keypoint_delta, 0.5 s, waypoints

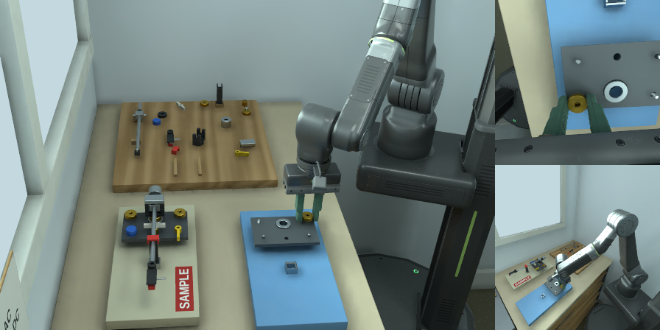R 160 817 1048, 0 100 1, -99 0 -12, 24. Base. Camera 888, 2 55 83, 100 -4 0

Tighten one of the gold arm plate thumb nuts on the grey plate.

R500501499466500475534499521 B500500500
